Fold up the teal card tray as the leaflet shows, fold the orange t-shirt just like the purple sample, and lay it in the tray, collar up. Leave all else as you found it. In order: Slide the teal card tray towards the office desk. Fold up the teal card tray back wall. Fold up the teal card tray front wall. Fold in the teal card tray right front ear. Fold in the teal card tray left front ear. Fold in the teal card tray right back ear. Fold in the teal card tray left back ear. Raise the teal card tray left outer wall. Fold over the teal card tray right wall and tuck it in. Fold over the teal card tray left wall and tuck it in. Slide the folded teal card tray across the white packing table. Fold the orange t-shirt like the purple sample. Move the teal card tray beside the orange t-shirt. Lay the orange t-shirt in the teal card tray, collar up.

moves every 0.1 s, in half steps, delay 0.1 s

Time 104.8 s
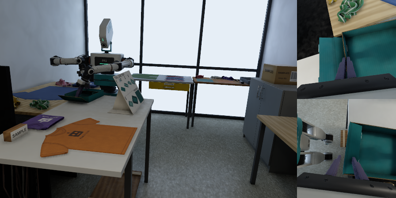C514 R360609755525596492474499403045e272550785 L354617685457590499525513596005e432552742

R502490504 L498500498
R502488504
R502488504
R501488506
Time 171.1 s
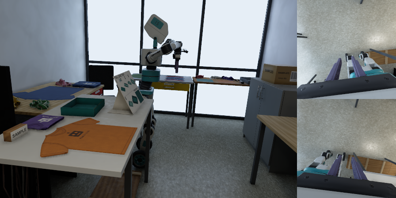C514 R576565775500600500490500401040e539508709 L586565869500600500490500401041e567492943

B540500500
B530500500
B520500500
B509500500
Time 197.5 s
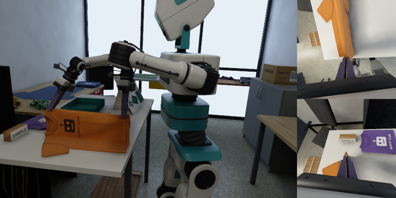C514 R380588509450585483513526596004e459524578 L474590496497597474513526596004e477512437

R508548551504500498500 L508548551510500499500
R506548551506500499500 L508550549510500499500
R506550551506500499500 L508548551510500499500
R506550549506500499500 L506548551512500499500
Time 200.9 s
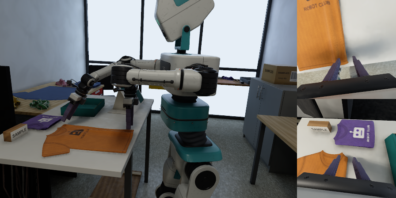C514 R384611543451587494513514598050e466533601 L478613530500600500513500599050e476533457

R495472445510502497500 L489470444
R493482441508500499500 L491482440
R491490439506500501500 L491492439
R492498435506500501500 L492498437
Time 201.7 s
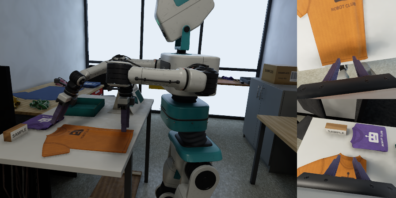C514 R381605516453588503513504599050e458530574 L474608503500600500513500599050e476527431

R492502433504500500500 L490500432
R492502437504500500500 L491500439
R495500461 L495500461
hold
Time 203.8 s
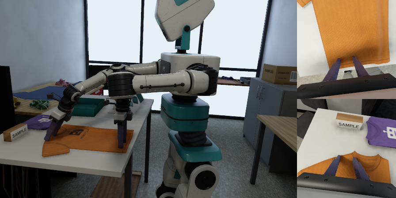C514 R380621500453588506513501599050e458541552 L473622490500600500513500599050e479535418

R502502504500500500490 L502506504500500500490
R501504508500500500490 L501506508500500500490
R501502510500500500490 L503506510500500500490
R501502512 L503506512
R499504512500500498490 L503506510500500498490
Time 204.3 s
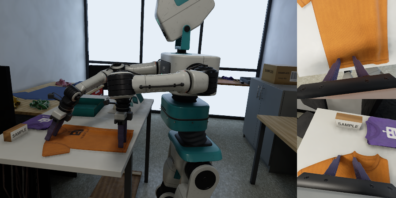C514 R381621501453588506513501599042e458540554 L473622491500600500513500599042e479535419

R499502510500500498490 L503506510500500498490
R501502510500500500490 L503506510500500500490
R501502510500500500490 L503506510502500500490
R501502512500500500490 L503506510500500500490
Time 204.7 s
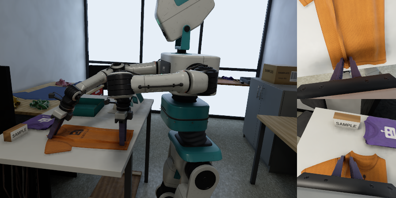C514 R381621504453588506513500599022e458540556 L473622494500600500513500599022e478535421

R501502510500500500490 L503506510500500498490
R499502506500500500494 L503506506500500498494
R500504502500500500495 L502506502500500500495
hold
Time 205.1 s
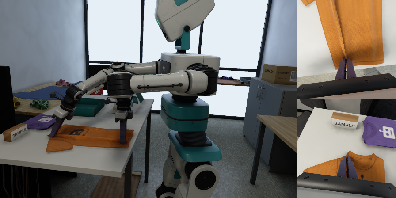C514 R381621506453588506513501599005e457540558 L473622496500600500513500599005e478536423

hold
hold
R498502500500500498490 L502506500500500498490
R498498502 L504500500
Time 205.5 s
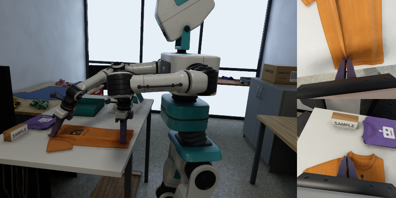C514 R381621506453588506513501599004e457540558 L473622496500600500513500599004e478536423

R497490506 L506494503
R499478512502500500500 L505482511502500500500
R500468518506500501500 L504468519506502499500
R503462527508500499500 L505462527508502499500
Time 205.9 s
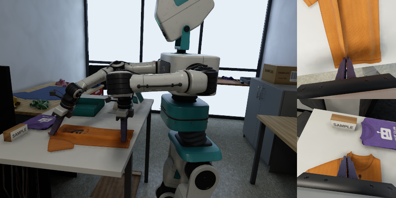C514 R381618507453588507513499599004e457538560 L474619497500600501513499599004e477535423

R506458537508500497500 L506458535510500499500
R507454545510502497500 L507454541510500497500
R506450549512502499500 L506450547512500497500
R508448549514500498500 L506446549512500497500
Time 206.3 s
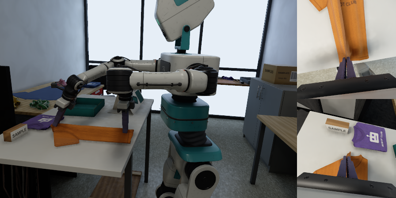C514 R382608516454588513513492599004e457532565 L475610505501600509514491599004e477532424

R508446553514500498500 L506444551514500498500e498476518
R508446553512500497500e507460527 L508446551512500497500e496476520
R508448553510500497500 L508446551510500499500
R508448553510500497500 L508448551510500499500
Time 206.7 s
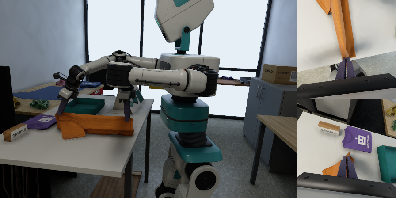C514 R384596528455587522513482598004e458524571 L477597516503598518513482597004e476527428

R508454553510500497500 L506452551510500499500
R506456549508502499500 L506456549510500499500
R507462545506500499500 L507462543508500499500
R506472537504500498500 L506470535
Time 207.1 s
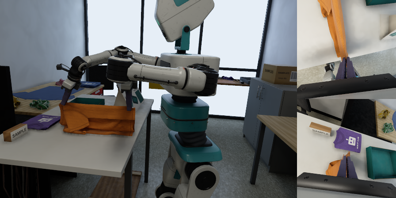C514 R385585539456586527513476596004e460517579 L478587527503597525513475596004e476524435

R503480529 L503480527
R502490516 L502492516
hold
L500500502
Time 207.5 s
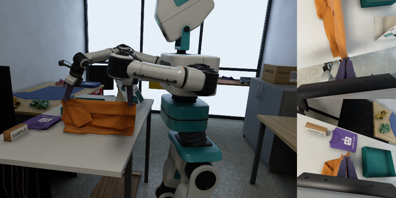C514 R386582544457586528513475596004e462515584 L479583533503597526513474596004e475522440

L500500500
hold
hold
hold
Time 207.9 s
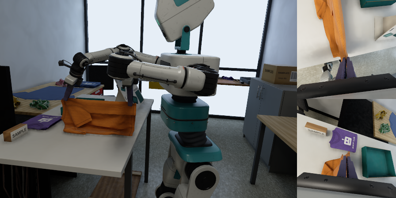C514 R386582544457585528513475596004e462515584 L479583533503597526513474596004e475522440

hold
hold
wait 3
R498488496 L498488496
R497474490 L497474488
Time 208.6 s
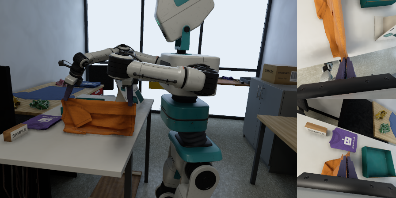C514 R386582544457586528513475596004e462515584 L479583532504597526513474596004e475522440

R497462477500500502500 L497462475498500500500
R496456463498500502500 L496454463496500500500
R496448453496500502500 L495448455496500500500
R494444449496500502500 L492446449496500500500
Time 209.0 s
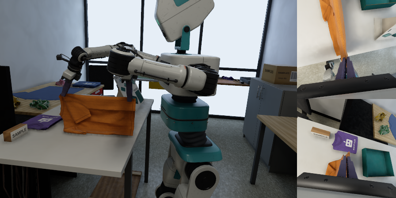C514 R385573538456586527513476596004e461512580 L478574526503597524513476596004e476518436

R492444447496500500500 L492446447496500500500
R492444447496500500500 L492446447494500501500
R492444447496500502500 L492444447
R492444449496500503500 L492444447496500500500
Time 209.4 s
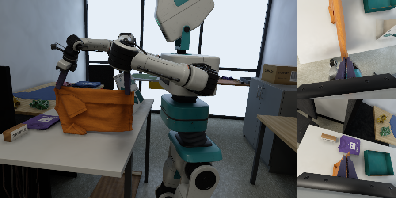C514 R384560526456587524513480597004e461508569 L476562514503598521513479597004e479512428

R492446449496498502500 L494448449494500499500
R494450453496500502500 L494450453
R495458461498500502500 L495456461
R496466469 L495468471498500500500
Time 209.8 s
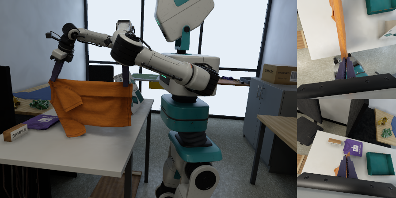C514 R382549515455587521513483598004e463504557 L475550503503598518513481597004e483507421

R496478481 L496480481
R497488492 L497488490
R498494496
hold
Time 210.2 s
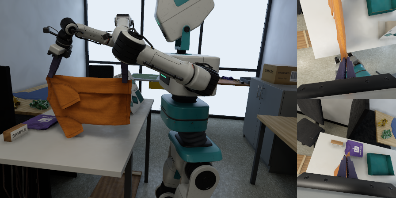C514 R382544512455587521513483598004e464503549 L474546500503598517513482598004e485505418

L500500500
hold
hold
hold
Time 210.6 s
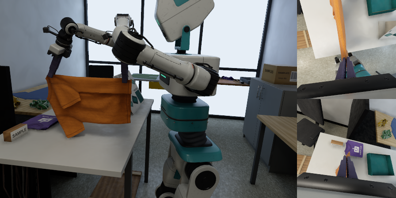C514 R382544511455587521513483598004e464503549 L474546500503598517513482598004e485505418

hold
hold
hold
hold
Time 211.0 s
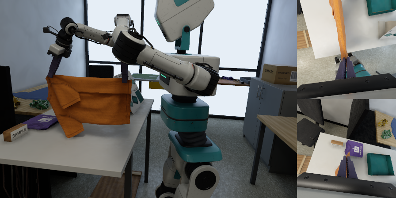C514 R382544511455587521513483598004e464503549 L474546500503598517513482598004e485505418

hold
hold
hold
hold
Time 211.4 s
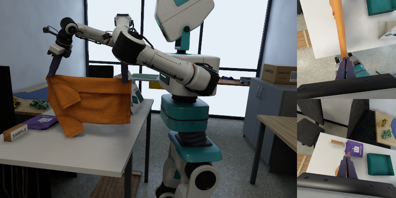C514 R382544511455587521513483598004e464503549 L474546500503598517513482598004e485505418

hold
hold
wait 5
R501506506 L501506506
R502514514 L502514514
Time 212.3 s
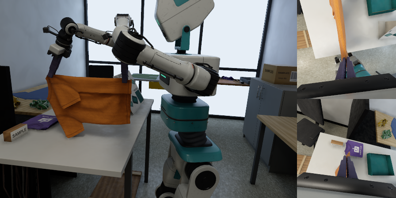C514 R382544511455587521513483598004e464503549 L474546500503598517513482598004e485505418

R503528529502500498500 L505528529502500500500
R505540539 L505538539504500500500
R507544545504500498500 L507542545506500501500
R506544549504500498500 L508544549
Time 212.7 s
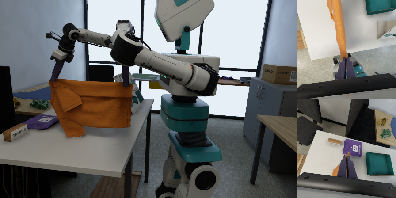C514 R383551518455586522513481597004e462504557 L475553506503598519513481597004e483507421

R508542553504500498500 L508542553504500498500
R507538557504500498500 L507538557506500499500
R509534560504500498500 L509534560506500499500
R509532561506500499500 L509530561506500501500
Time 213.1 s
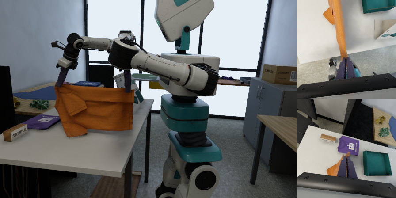C514 R384560530456586525513478597004e461507570 L477562519504597522513477597004e479511429

R507534557e506504547 L509532560506500501500
R508536553504502498500 L508534553
R507538545 L507538545504500500500
R506542537 L506540537
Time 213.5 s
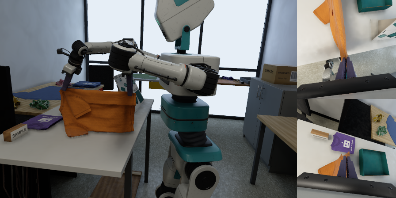C514 R386568543456585528513475596004e463508581 L479570531504597525513475596004e477514439

R503542527 L503542527
R502542516 L502542518
R501538510 L503538508
R502532504 L502532504
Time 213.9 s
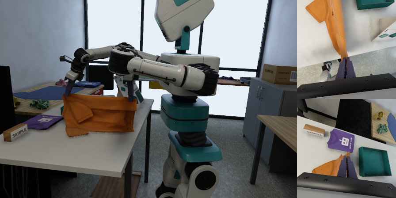C514 R386578548456585529513475596004e463512587 L479579537504597526513474596004e476518444

R500518500 L500518500
hold
R500500500 L500500500
hold
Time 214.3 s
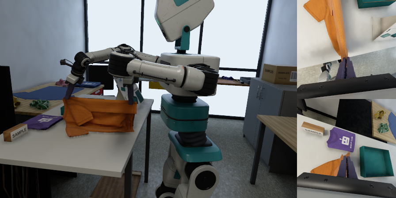C514 R386581548456585529513475596004e463514587 L479582537503596526513474596004e476520444

L500500500
hold
hold
hold
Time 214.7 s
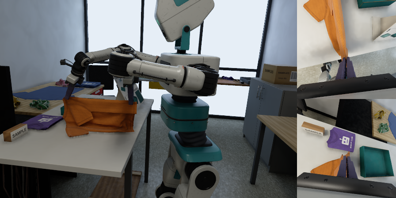C514 R386581548456585529513475596004e463514587 L479582537503596526513474596004e476520444

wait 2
R501498506 L501498508
R502498514 L502498516
R503498525 L505498527
R504500531 L506500533
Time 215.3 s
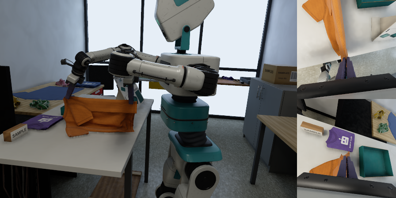C514 R387581551456585529513475596004e463514589 L480582539504596526513474596004e476520446

R504502533 L506500537
R504502533 L505502539
R504502531 L506502537
R505502529 L504502533
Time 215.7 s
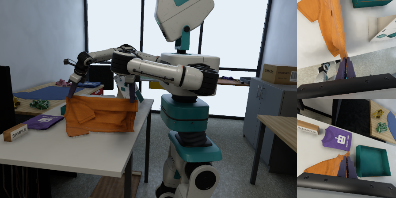C514 R388581558456585528513475596004e466515594 L481582547504597526513474596004e476520454

R503502523 L503502525
R502502516 L502502518
R501500508 L501500510
R500500504
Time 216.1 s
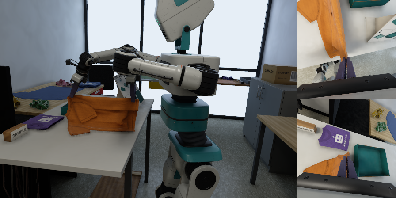C514 R388581562456585528513475596004e467515599 L481583553503597526513474596004e477520459

hold
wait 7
R500500498
R498498486 L499498494
R495496471 L498498486
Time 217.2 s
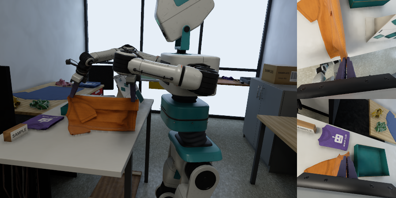C514 R388581562456585529513475596004e467515599 L481583552503596526513474596004e477520460

R495498459 L496498469
R494502453 L495502457
R492508449 L494508451
R494514451e485500458 L494516451498500498500
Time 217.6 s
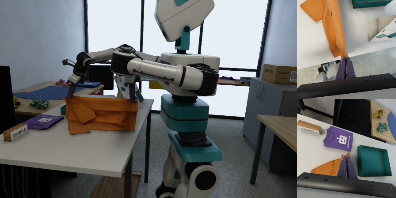C514 R387581553457585529513475596004e464515592 L480583545503596527513473595004e476520453

R495524457500498502500 L495524457
R494532465 L496532465
R495544475 L497544475
R496550483 L496552483
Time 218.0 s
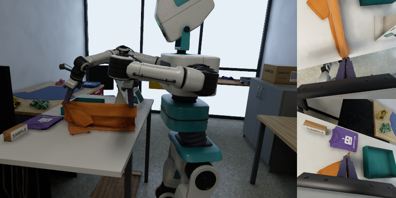C514 R386587544456585528513475596004e461517584 L479589536504597526513474596004e475523444

R498554486 L497554488
R499554488 L499554488
R498552484 L498550482
R497546477 L497546475
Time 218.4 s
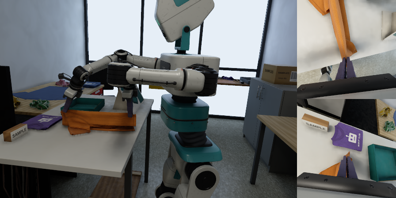C514 R385599541456585528513475596004e459523580 L479601533504597526513474596004e475529441

R494536467 L496538467
R493528457 L495530459
R494524453 L493524455
R494526451 L494524453
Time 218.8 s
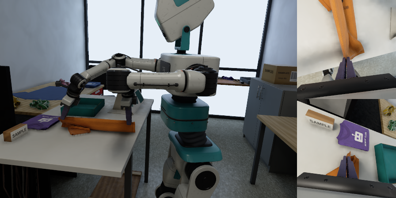C514 R384607533456585528513475596004e457528573 L478609525504597526513474596004e475533434

R493528455 L493528455
R495532457 L495532457
R494530465 L494532463
R495526471 L497526471
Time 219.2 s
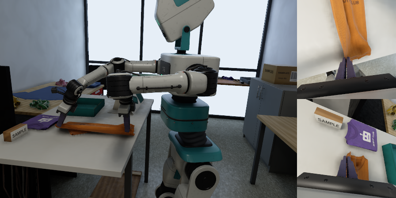C514 R383614523456585528513475596004e457533562 L477615515504597526513474596004e477536425

R496520479 L496520479
R497512488 L497514488
R499506494
hold
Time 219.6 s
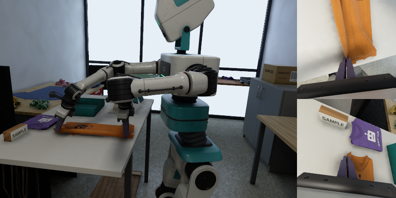C514 R382618519456585528513475596004e457537556 L476619511504597526513474596004e478539421

hold
hold
R498498496 L499498494
R499498490 L499498488
R500500486 L500500486
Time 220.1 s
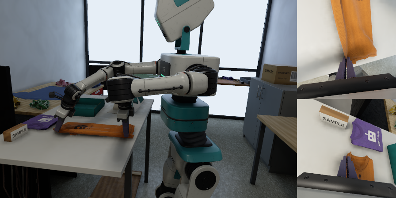C514 R382617518456585528513475596004e457537555 L476619511504597526513474596004e479539420

R498502486 L498502486
R497502488 L497502490
R499502490 L499502492
L501502494
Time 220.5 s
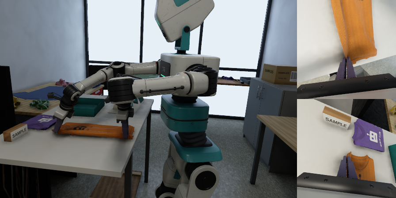C514 R382618515456585528513475596004e458538552 L475619508504597526513474596004e480539418

R498500500
hold
hold
hold
R500500498498500500540 L500500498500500500540
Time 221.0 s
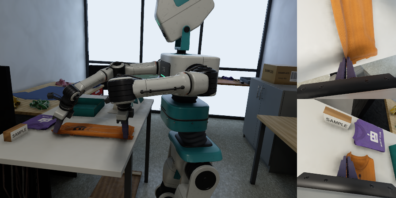C514 R382618515456585528513475596004e458538551 L475620507504597526513474596004e480539417

R498498496 L498498496500500500540
R499496494496500500500 L499496492498500502540
R499496490496500502500 L499496490496500502540
R497494488496500502500 L499496490496500500540
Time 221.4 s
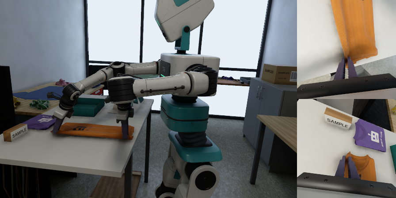C514 R382617514456586526513477597022e458538551 L475619506503597525513475596020e480538416

R498494486496500502500 L497494488496500500500
R497490488496500500500 L497490488496500502500
R499484490496500500500 L497484490496500502500
R499474492494500501500 L499474490494500501500
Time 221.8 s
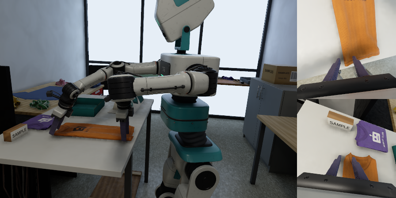C514 R381616511456586523513480597044e458538551 L475617504503598522513478597050e480536416

R499464494492500501500 L499464492492500501500
R500454496490500501500 L498454496490500501500
R500450498490500501500 L500450498490500501500
R500458498492500501500 L500456500492500501500
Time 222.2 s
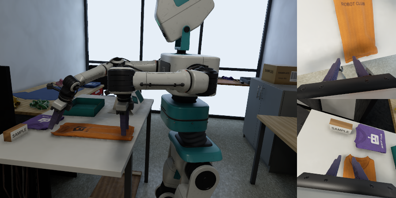C514 R381607510455587518513487598044e457533555 L475609502502599515513485598050e479531417

R500468500492500501500 L500468500492500501500
R500484500 L500484500
L500496500498500500500
R500500498
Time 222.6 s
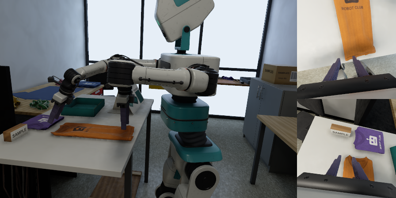C514 R381601510454588514513492599044e457529560 L475603502501599511513489599050e479525420

hold
R501500506500500500496 L498498496500502500500
R504498537498500496500e500488534 L495492477502514502500
R504494569497498492500 L491486455503528504500
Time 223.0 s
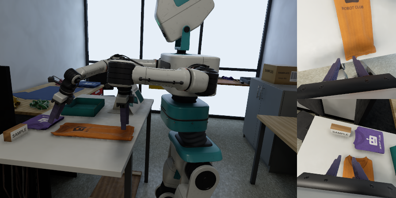C514 R382601511455588513513491599044e457529560 L475602501502599511515489598050e479525420

R506492583495498489500 L490484446503534506500
R508492586495498487500 L491482444503534506500
R506490585497498488500 L491482444503532506500
R506492583497498488500 L491482444503532504500
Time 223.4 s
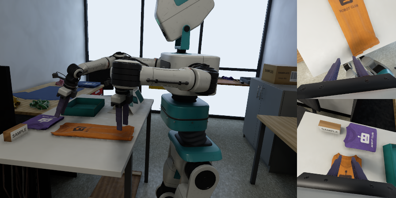C514 R383599529462592510511494599040e458526576 L472599489500599514540488591050e484524408

R508492584495498487500 L489482444503534504500
R508492586495500487500 L489482444503534506500
R508494586497500488500 L490482446503534506500
R506496583497498488500 L490484446503532506500
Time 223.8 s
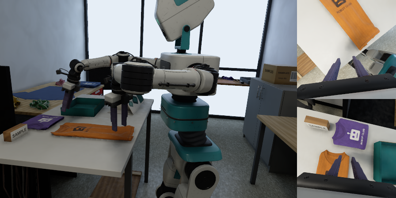C514 R384597548470595507509496599040e462526590 L470595477499599517562487577050e492524395

R506502583497498488500 L491484444503532506500
R508508586497498488500 L493484445503534504500e543498461
R506510583497498488500 L491486444503534504500e543498465
R506512583495498487500 L491490444503534506500
